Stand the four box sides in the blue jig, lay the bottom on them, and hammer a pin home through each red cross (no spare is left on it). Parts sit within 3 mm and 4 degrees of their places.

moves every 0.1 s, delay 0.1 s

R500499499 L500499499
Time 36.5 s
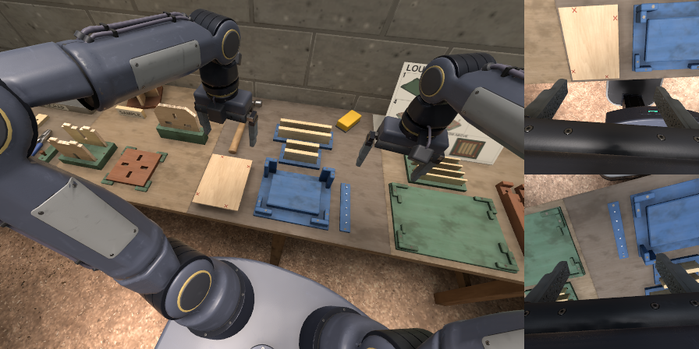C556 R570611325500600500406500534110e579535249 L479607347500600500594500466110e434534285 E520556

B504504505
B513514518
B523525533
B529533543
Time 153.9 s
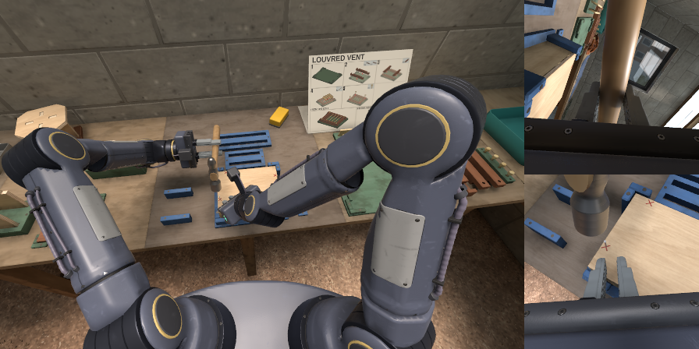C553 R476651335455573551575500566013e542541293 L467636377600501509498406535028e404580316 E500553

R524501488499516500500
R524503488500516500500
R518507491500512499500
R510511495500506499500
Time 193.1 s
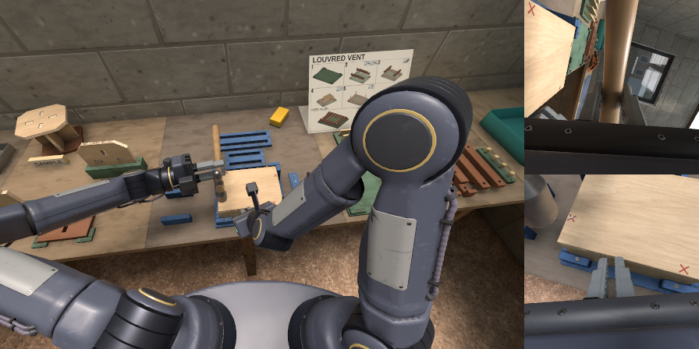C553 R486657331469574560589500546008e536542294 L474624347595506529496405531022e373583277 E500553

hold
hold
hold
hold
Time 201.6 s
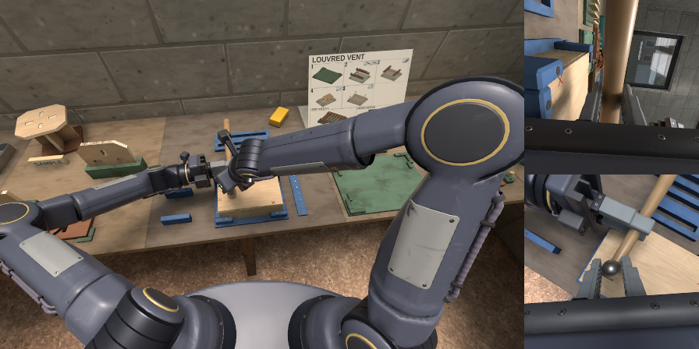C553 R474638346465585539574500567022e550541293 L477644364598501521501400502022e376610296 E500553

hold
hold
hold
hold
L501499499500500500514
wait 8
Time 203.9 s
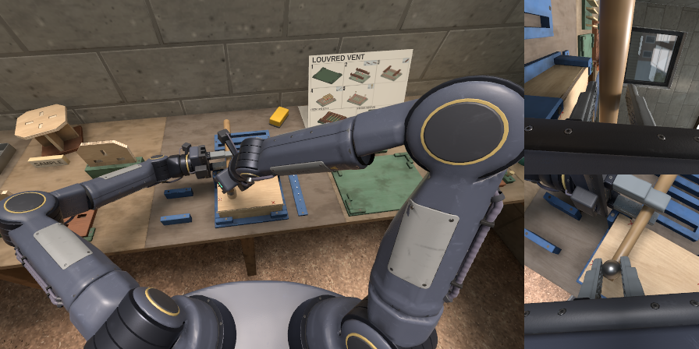C553 R474638346465585539574500567022e550541294 L476644375599500516500400500036e382610305 E500553

L499499521501503500500
L500499515
L500498507500501500500
L500499502
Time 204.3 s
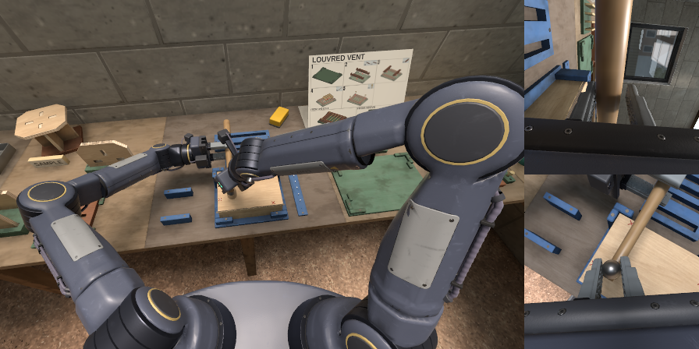C553 R474638346465585539574500567022e550541293 L476644382599500513500400500036e386611310 E500553

hold
L501499499500500500464
hold
hold
hold
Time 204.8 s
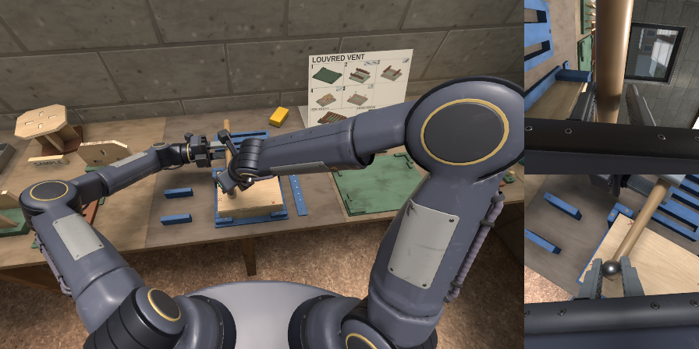C553 R474638346465585539574500567022e550541293 L476644382599500513500400500031e386612310 E500553

hold
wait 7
R501499499501500500518
hold
hold
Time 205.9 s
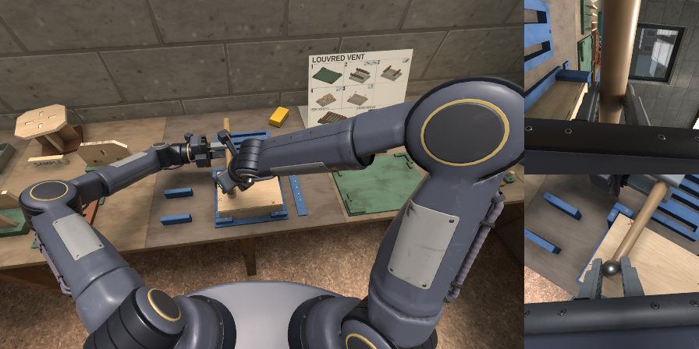C553 R474638346465585539574499567022e550541293 L476644382599500513500400500028e386612310 E500553

hold
hold
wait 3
R502498498
R504492496
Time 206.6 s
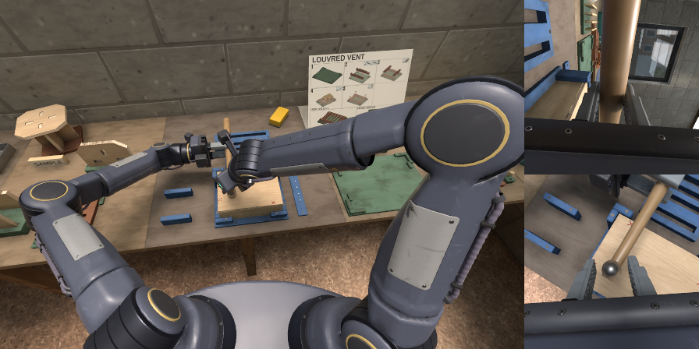C553 R474638346465585539574499567040e550540293 L476644382599500513500400500028e386612310 E500553

R509485493500500501470 L501498499
R519479489 L501495499
R530478488 L501491499
R540493494 L502488499
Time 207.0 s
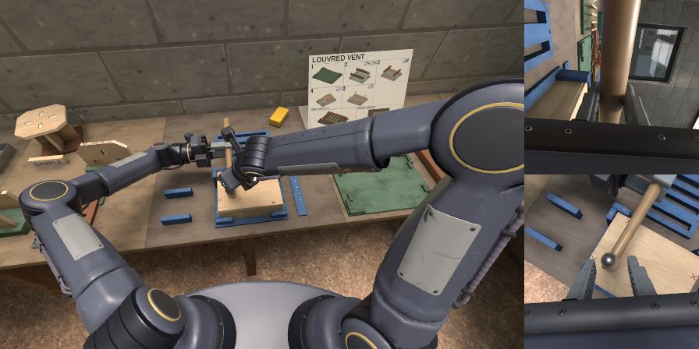C553 R480632343464584540574500567040e560538286 L476643382599500512500400499028e386611310 E500553

R548510501 L502489499
R551519505 L501492499
R551519505
R549519505 L500498499498500499500
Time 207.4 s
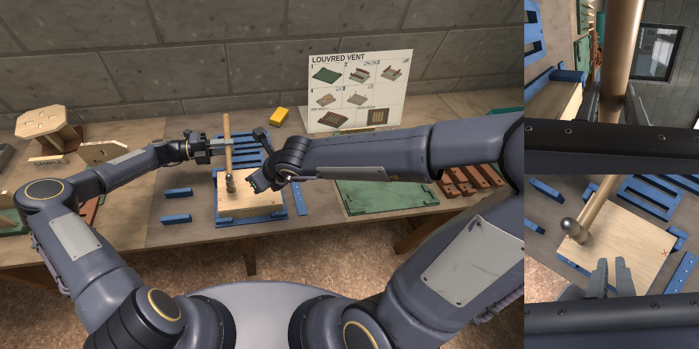C553 R499636344464585539574500567009e571539282 L476640382599500512501400499028e386609310 E500553

R550519505 L501498499
R550520505
R550521505 L501498499498500500500
R544528504
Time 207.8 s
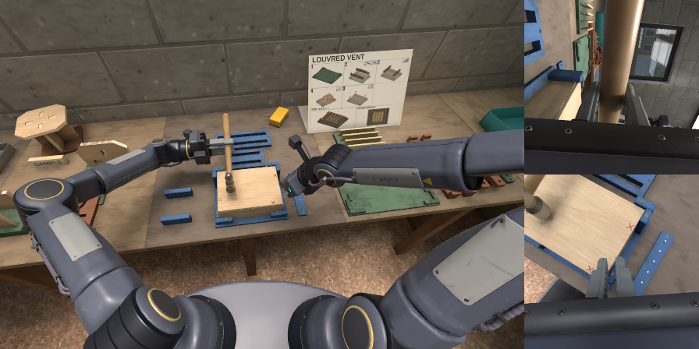C553 R520644346464584539574500567009e582542280 L476640382599500512500400499028e386609310 E500553

R535536504
R522543502
R511545500
R503535499
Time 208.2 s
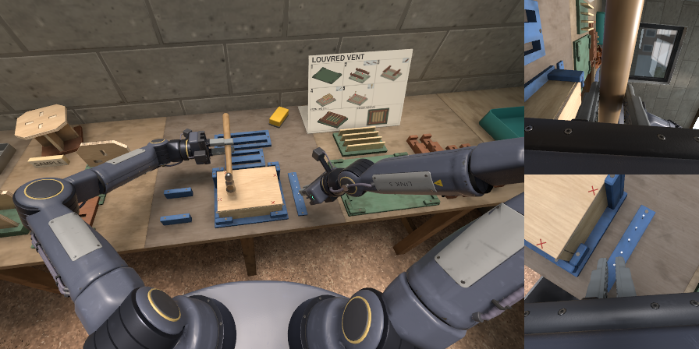C553 R532660348464584539574500567009e583548291 L475640382599500513500400500028e385609310 E500553

R501522499500500499500
R501510499
hold
hold
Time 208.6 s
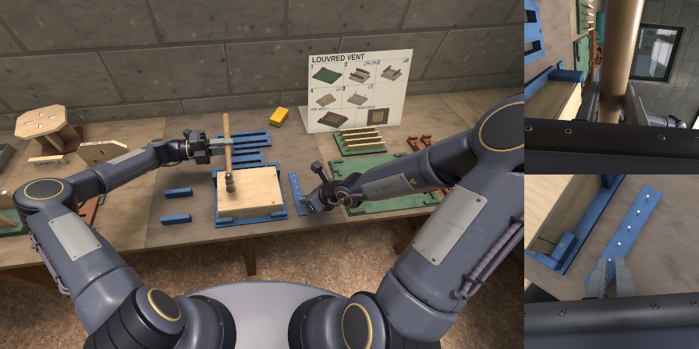C553 R533669347464585539574500568009e578549297 L476640382599500512500400499028e386609310 E500553

hold
hold
R500499499
R499499499
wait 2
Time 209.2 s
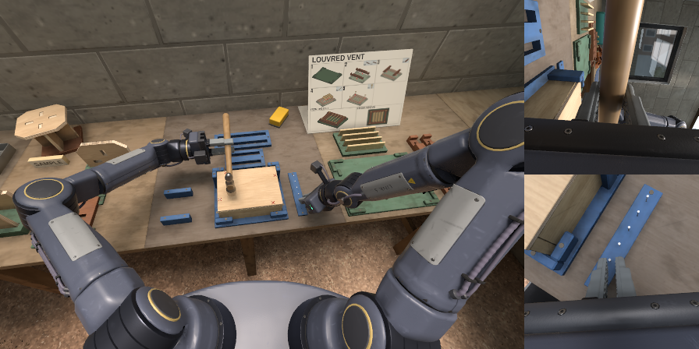C553 R532668347464585539574500568009e578549297 L476640382599500512500400499028e386609310 E500553

R500500499
R499505498
R499509498e496506511
R499509499e498506510
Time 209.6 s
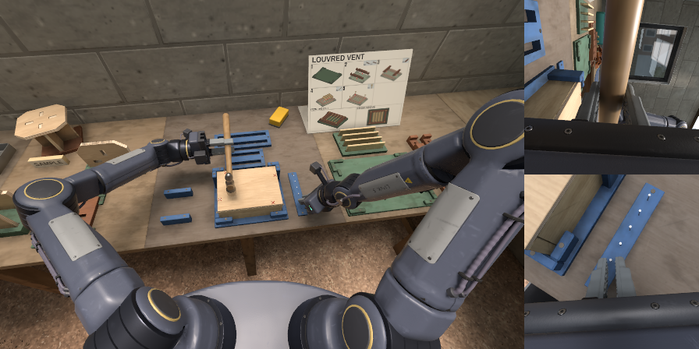C553 R532670347464585539574500568009e576550299 L476640382599500512500400499028e386609310 E500553

R501507499e498505508
R500503499e497502505
Re499501502
hold
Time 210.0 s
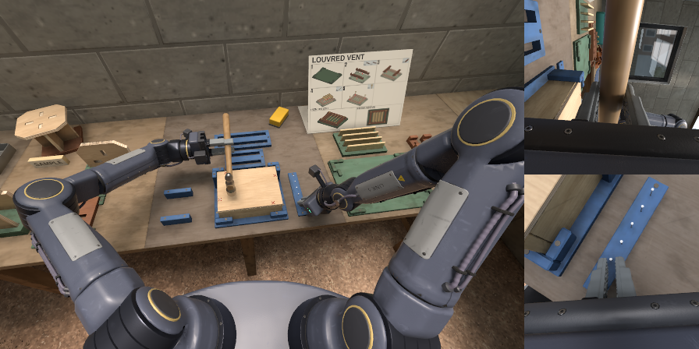C553 R532672347464585539574500567009e576551301 L476640382599500512500400499028e386609310 E500553

R500499499500500500497
hold
hold
hold
R501500499500500500497
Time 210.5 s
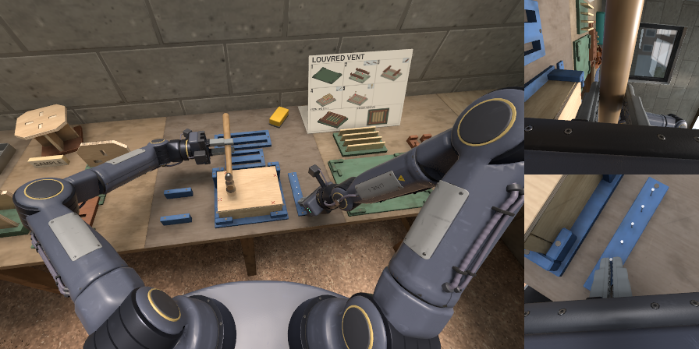C553 R532672347464585539574500567003e576551301 L476640382599500512500400499028e386609310 E500553

hold
hold
hold
R501495499 L495496496
R501489499500500500507 L487492492497500499500
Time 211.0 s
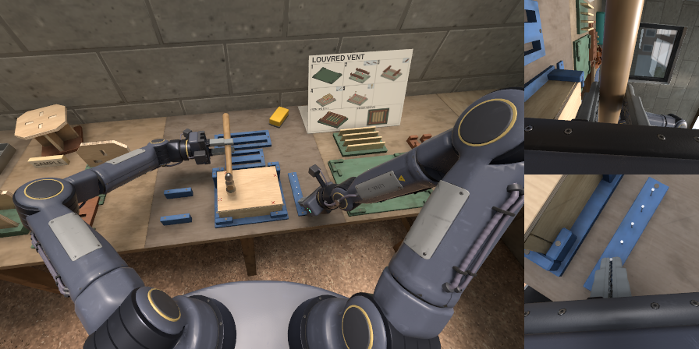C553 R532672347464585539574500568002e576551300 L475640382599500512500400499028e385609309 E500553

R500481499 L476486487496500499500
R500474499 L467484483496500499500
R499463499 L463488481496500499500
R497454500 L465496482496500498500
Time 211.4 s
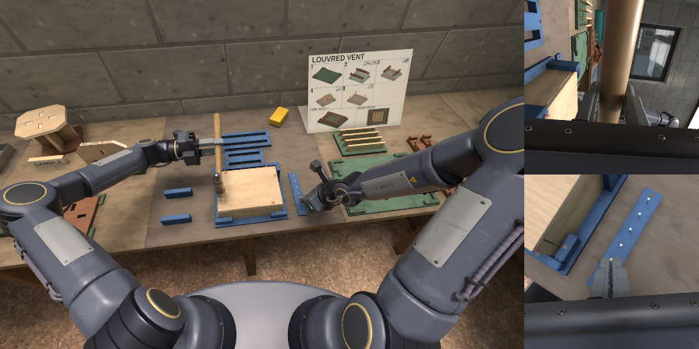C553 R532663347464585539574500567002e583547290 L464635377599500512500400503028e379603301 E500553

R484458504 L479506488
R468470509 L492512495
R455484513 L499509499
R450494514
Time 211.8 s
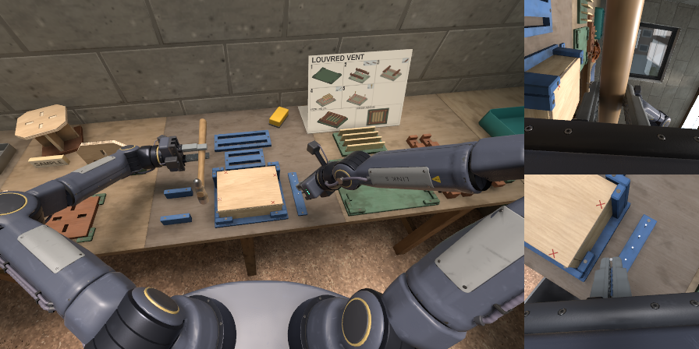C553 R523648350464585539574500567002e580544287 L456638373599499512498400505028e377605298 E500553

R449498514 L501499499
R448499514
R449499514
R449499514
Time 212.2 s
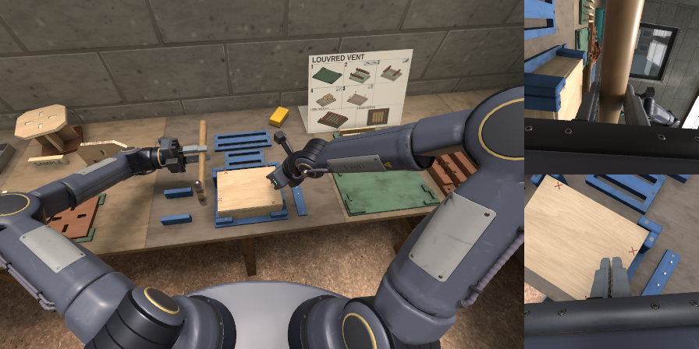C553 R501648356464585539574500568002e563544297 L456638373599499513498400505028e377605298 E500553

R450499514
R450499514e460509517
R452500513
R457501512
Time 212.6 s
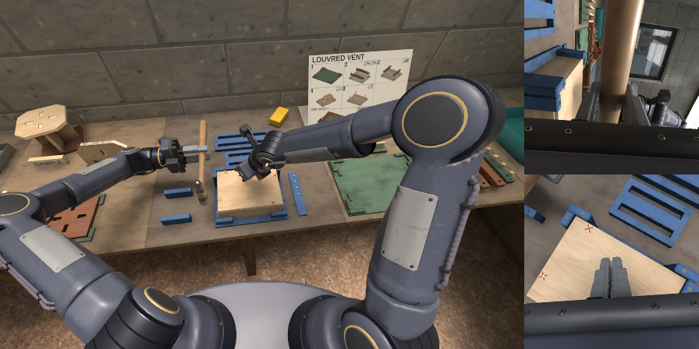C553 R480648363464585539574500568002e547548304 L457638373599499512498400505028e377605298 E500553

R472506507
R486510503
R497508500
hold
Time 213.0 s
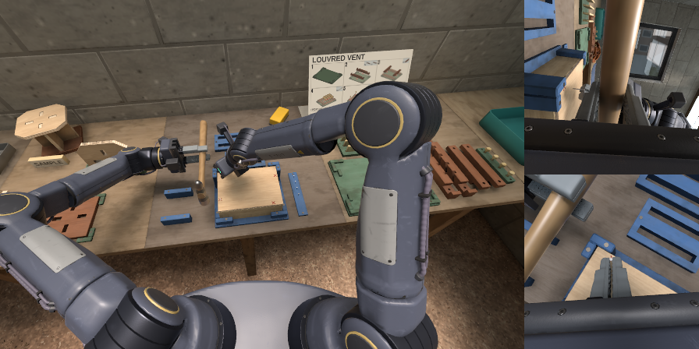C553 R469651366464585539574500567002e540552308 L457638373599499512498400505028e378605298 E500553

R502499499
hold
hold
hold
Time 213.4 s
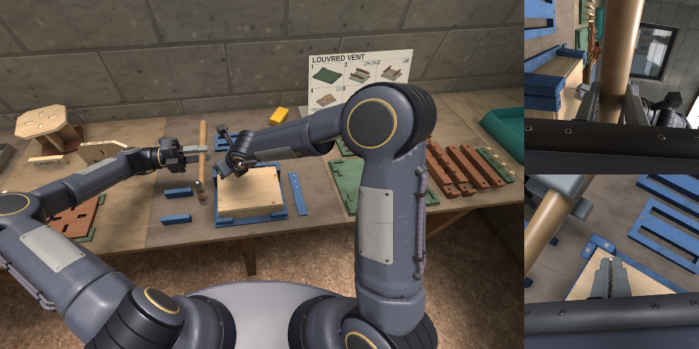C553 R469652366464585539574500568002e540552308 L457638373599499512498400505028e378605298 E500553

hold
R502499499
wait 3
R501501499499500499500
R501504499498500499500
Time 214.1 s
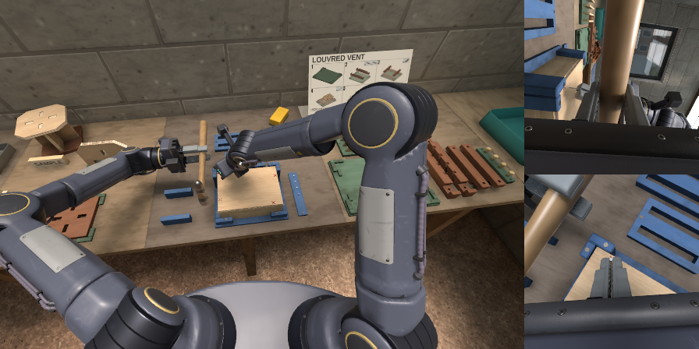C553 R470652366465585539574500568002e540552308 L457638373599499512498400505028e378605298 E500553

R501505499
R501504499
R501502499501500500500
R501502498502500501500
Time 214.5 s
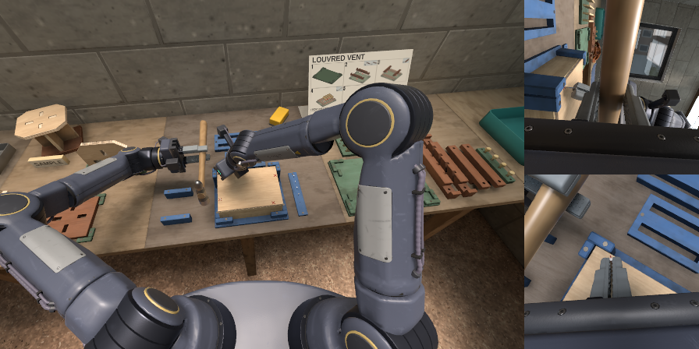C553 R469653366465586538574500568002e540553309 L457638373599499512498400505028e378605298 E500553

R501502498502500502500
R501503498502500502500
R502504499503500502500
R502504499503500502500
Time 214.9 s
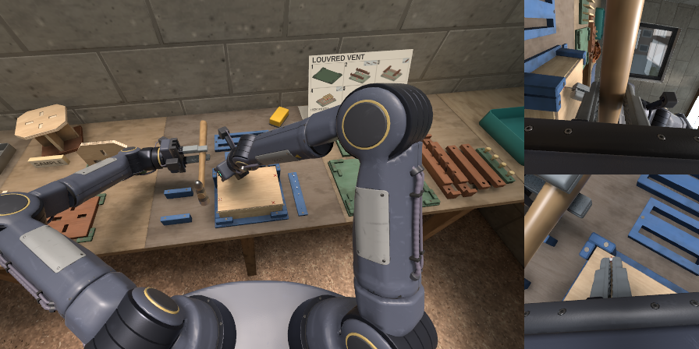C553 R469654366462583541574500568003e537551307 L457638373599499512498400505028e378605298 E500553

R502504499503501503500
R502504499502501502500 L501498499
R502505499502500502500
R502505499503500502500
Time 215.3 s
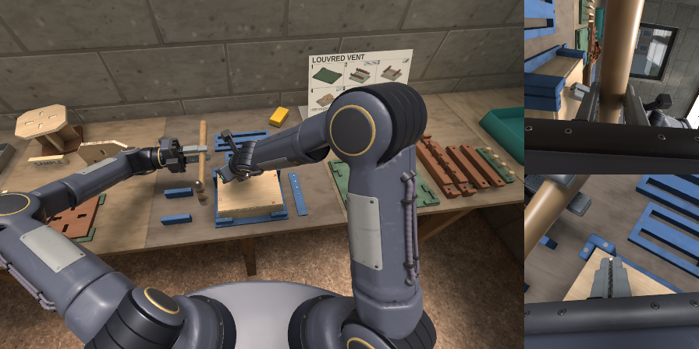C553 R469654367459579545574500567003e533550304 L457638373599499512498400505028e378605298 E500553

R502505498503500502507
R501504498502500502500
hold
R502501498500500500507
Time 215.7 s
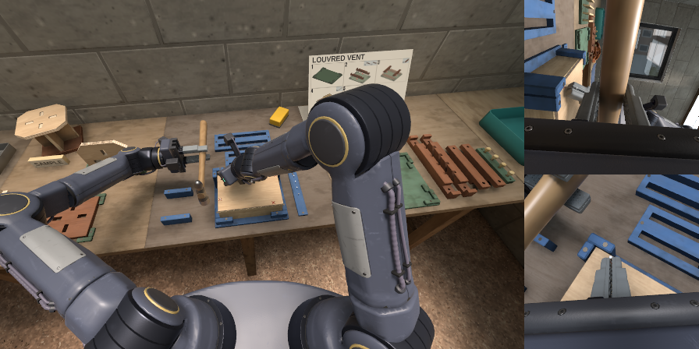C553 R469655366456576548574500568002e526549300 L457638373599499512498400505028e378605298 E500553

R502498498
R501496499
hold
R501498499
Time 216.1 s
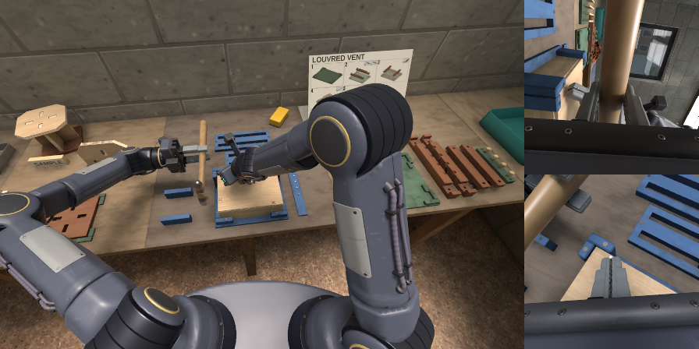C553 R470654366456576548574500568001e527549300 L457638373599499512498400505028e378605298 E500553

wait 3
R501499499
hold
hold
R501501499
R501502499501500501500
R501503499
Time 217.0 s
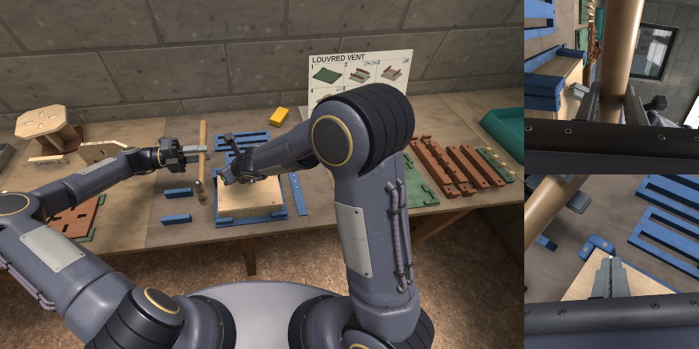C553 R470655366456576548574500568001e526549300 L457638373599499512498400505028e378605298 E500553

R501502498
R501502499
R501503499
hold
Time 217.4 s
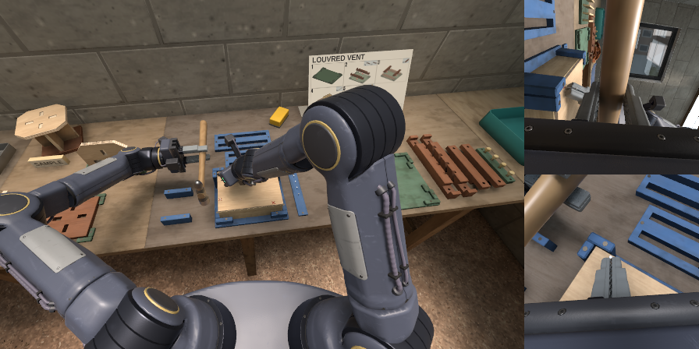C553 R469655366456575548574500568001e524549299 L457638373599499512498400505028e378605298 E500553

hold
hold
L500498506497500500504
L499498515494500499500
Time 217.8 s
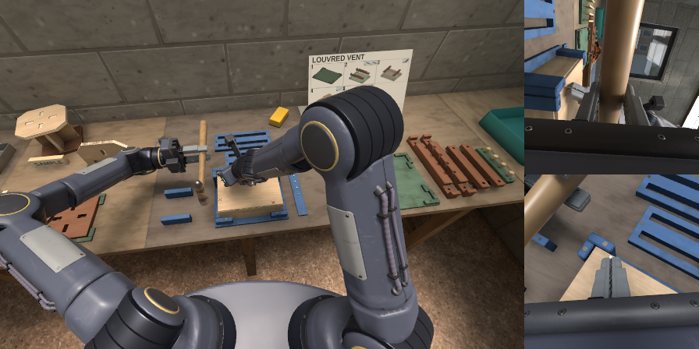C553 R469655366455575549574500568001e524549300 L456638374599499512498400505028e378605299 E500553

L497498529490500498500
L495499540487500498500
L495498547485499498500
L497498549485499498500
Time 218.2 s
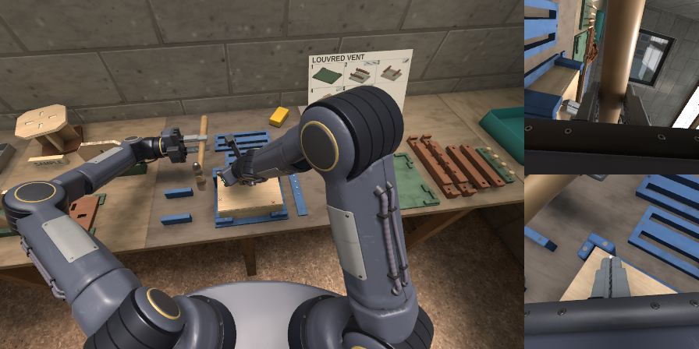C553 R469655366455575549574500568001e524549299 L454638390599498512496402521028e387609311 E500553

L505498543487499498500
L514498535489499498500
L522499523493499499500
L527498514
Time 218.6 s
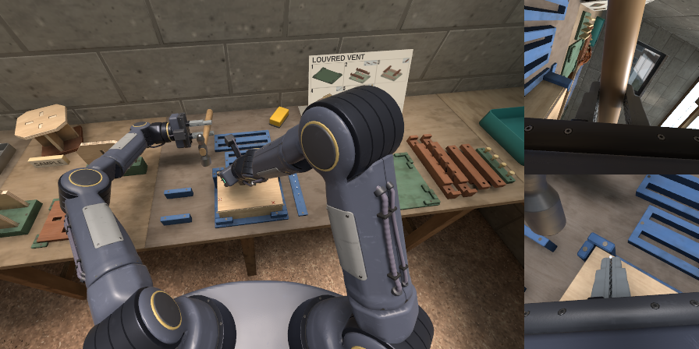C553 R469655366455575548574500568001e524549299 L459638404599498512494406535028e400615322 E500553

L526498506
L521497502
L511498500
hold
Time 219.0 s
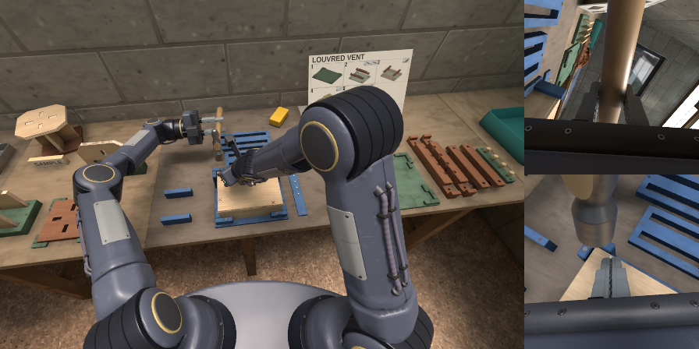C553 R469655366455575549574500568001e524549299 L467638407599498513494406535028e403615324 E500553

hold
hold
L501497499498500500500
L501497499502500501500
L501497499522500504500
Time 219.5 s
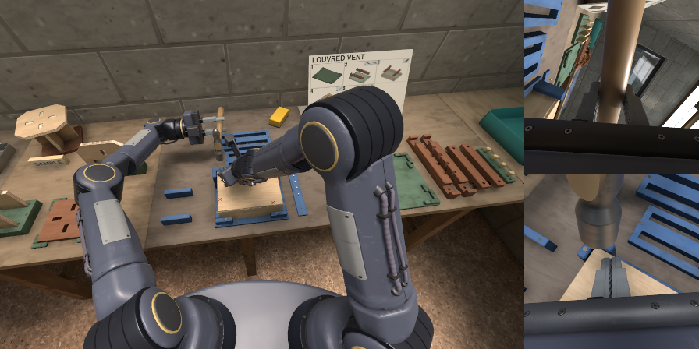C553 R469655366455575549574500568001e524549299 L467638407599499513495406533028e403614324 E500553

L501498499536500506500
L501499499507500501500
L501499498473500496500
L502499498491500499500
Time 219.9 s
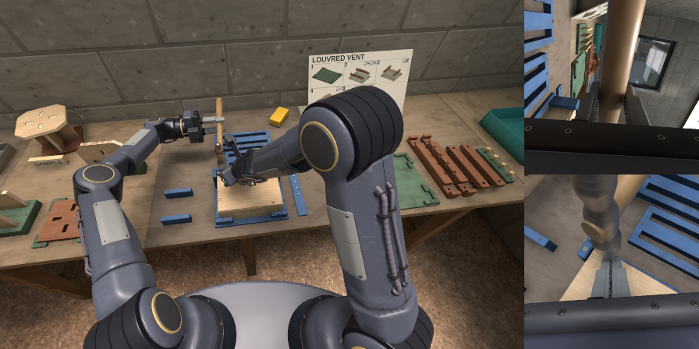C553 R469655366455575549574500568001e524549299 L467638406599499513496403523028e403614324 E500553

L501498499524500503500
L501499499506500500500
L501499499474500496500
Re500502503 L501498499491500499500e500502500
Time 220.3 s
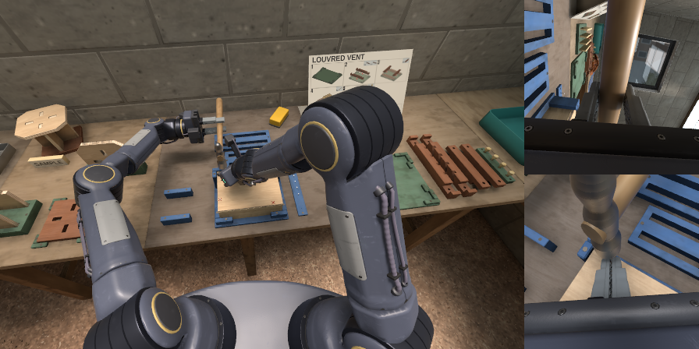C553 R469655366455575549574500568001e524549299 L467638406599499513496403522028e403615324 E500553

L501498499523500504500
L500499499506500501500
L501498499473500496500
L501498499492500499500
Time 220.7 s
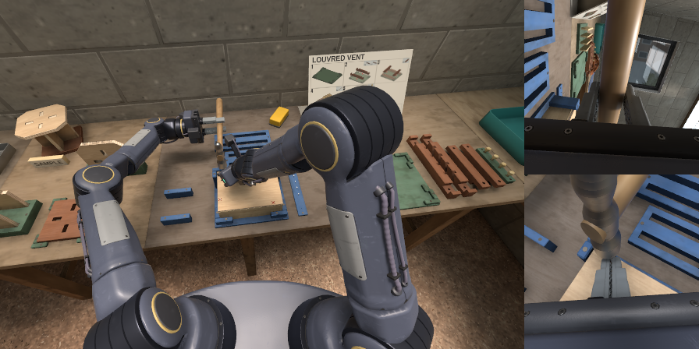C553 R469655366455575549574500568001e524549299 L467638407599499513496403523028e403615324 E500553

L502498498524500503500
L501499498507500501500
L501499499473500496500
L501498499492500499500
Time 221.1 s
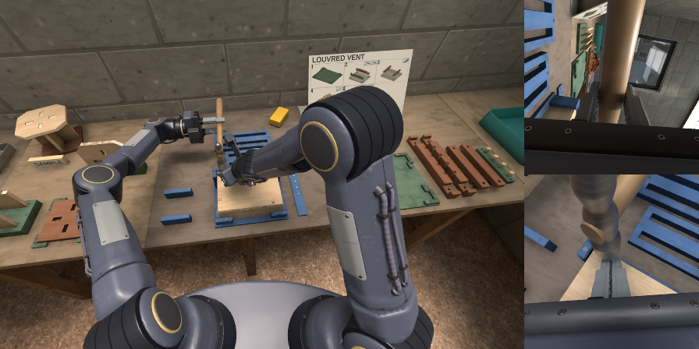C553 R469655366455575549574500568001e524549299 L467638406599499513497403523028e403615324 E500553

L501498499524500503500
L501498499506500501500
L501498499473500496500
L501498499492500499500
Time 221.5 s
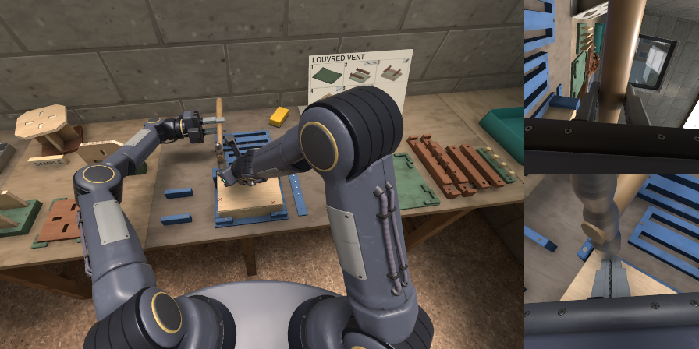C553 R469655366455575549574500568001e524549299 L467638406599499513497403523028e403615324 E500553

L501498498524500503500
L501499498506500501500
L501498499469500496500
L501498499467500495500
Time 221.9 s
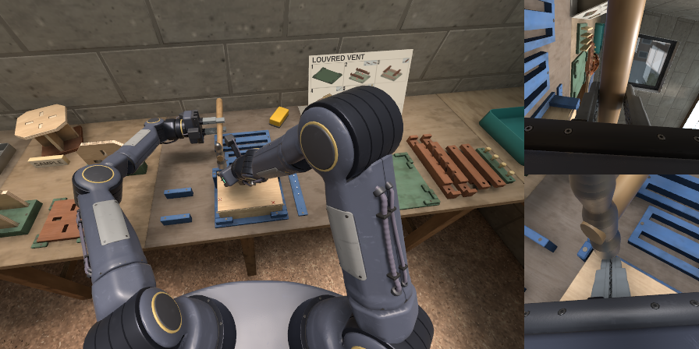C553 R469655366455575549574500568001e524549299 L467638406599500512497403524028e403614324 E500553

L501498499
hold
hold
L502498499499500501500
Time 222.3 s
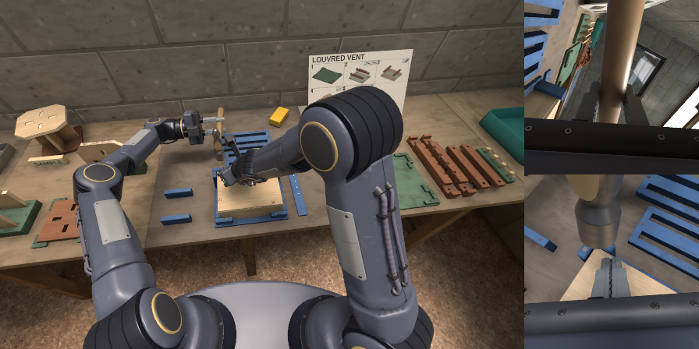C553 R469655366455575549574500568001e524549299 L467638406599499513495407535028e403614324 E500553

L502498499503499502500
L502498498523499505500
L501498499537500506500
L501498499508501501500
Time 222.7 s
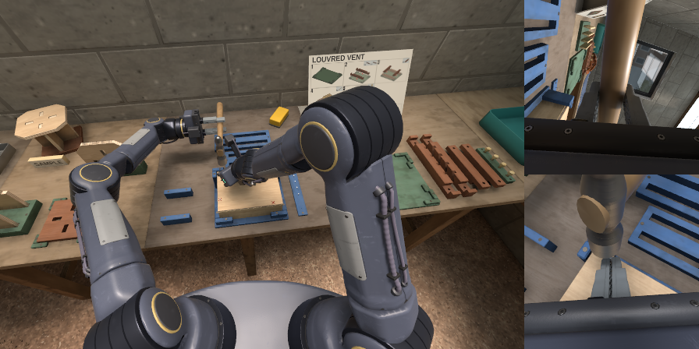C553 R469655366455575549574500568001e524549299 L467638406599501514501400505028e402614324 E500553

L501499499472500495500
L501498498491500498500
L501498498523500503500
L501499499506500501500
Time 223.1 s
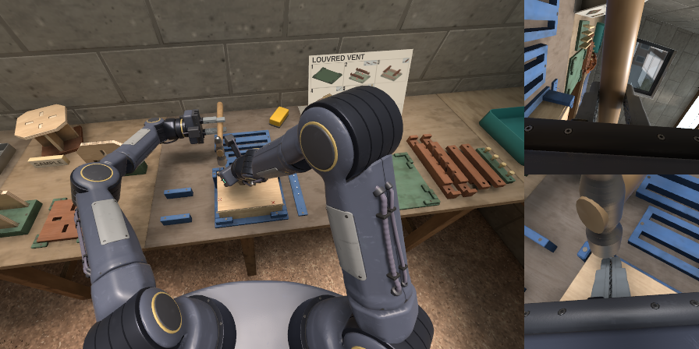C553 R469655366455575549574500568001e524549299 L467638406599501513500400505028e402614324 E500553

L501499499473500496500e502501501
L501498499492500499500
L501498499524500504500
L501499498507500501500
